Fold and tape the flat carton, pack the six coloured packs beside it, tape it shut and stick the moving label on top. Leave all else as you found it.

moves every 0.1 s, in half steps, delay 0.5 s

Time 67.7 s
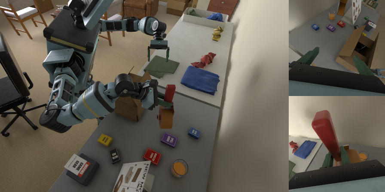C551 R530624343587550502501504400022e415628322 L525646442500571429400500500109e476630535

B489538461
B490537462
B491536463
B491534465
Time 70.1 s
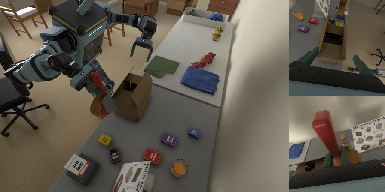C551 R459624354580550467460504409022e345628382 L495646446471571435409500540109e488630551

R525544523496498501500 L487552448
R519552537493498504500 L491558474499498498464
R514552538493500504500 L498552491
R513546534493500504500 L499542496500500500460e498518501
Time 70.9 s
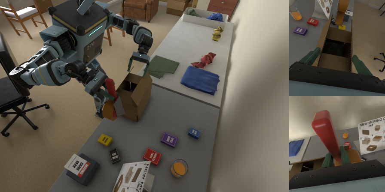C551 R470638359580550468464499407022e351630381 L492660424474571434407501536095e478634531

R502500506 L500554500503500500500
R501500504 L500548500
R501498502 L500532500
hold
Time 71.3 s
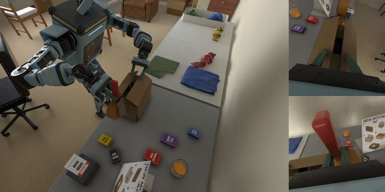C551 R472646364580550467463497407022e352632381 L491669424474570433407501537063e478639532

L501516502503500500482
L501516502
hold
hold
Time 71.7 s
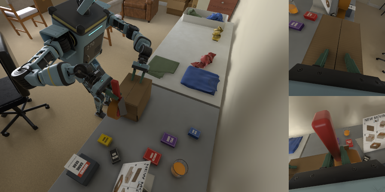C551 R472646366580550467463497407022e352632381 L491677424474570433407500537052e477644532

hold
R509498508499496498500 L500518503504498499500
R516498518 L500520503504496499500
R515500521 L500520503
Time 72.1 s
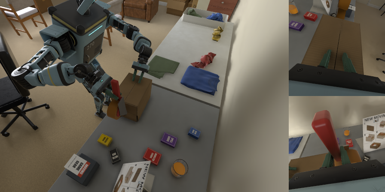C551 R472646365580550467463497407022e352632381 L491678424474569433407501537034e477644532

R511498519498498501500
R509498516
R507498518
hold
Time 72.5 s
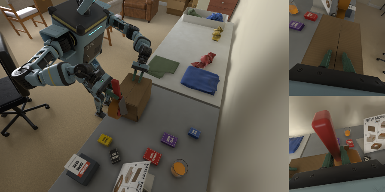C551 R473646367581550468465497406022e352632381 L491678424475570433407501536034e477645532

hold
hold
R505496506
R508492512
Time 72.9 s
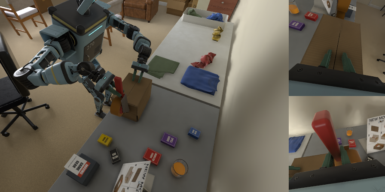C551 R475646371581550468466496406022e355632381 L491678424475569432406501535034e478645533

R509478519499500498500
R510466523496498501500
R511460525494498502500
R512460526493498501500e524484500
R515466529491498502500e527484501
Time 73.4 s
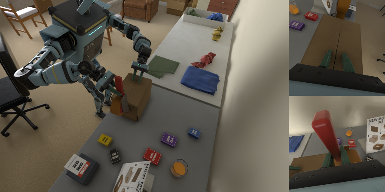C551 R476646372580550467465494406022e356632381 L491678424475569432406501535034e478645533

R516474534487498503500e530486501
R517482538484498506500
R517482541481498506500
R518488542481498506500
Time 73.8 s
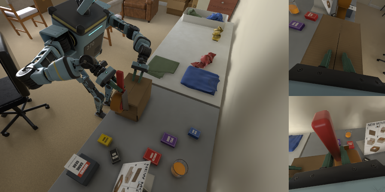C551 R477640375579550463465487407022e360631380 L491678424475569432406501535034e478645533

R518494542482498507500
R518498540485498507500
R518500540484498506500
R517506541482500507500
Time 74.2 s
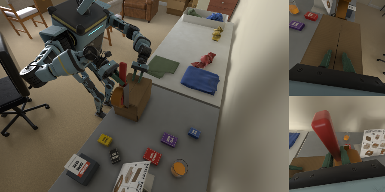C551 R479634381576548457466473410022e366628381 L491678424475569432406501535034e478645533

R518508542484500506500
R521510545488498505500e546490513
R521514548491498505500e547492515
R521516548493500504500e548494516
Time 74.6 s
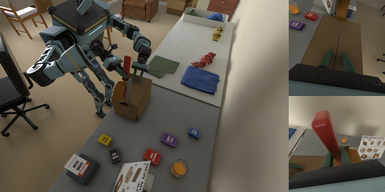C551 R482632390574545450469458415022e375626382 L491678424475569432406501535034e478645533

R522514550494500502500
R526512554
R524512556501500502500
R524512556501500502500
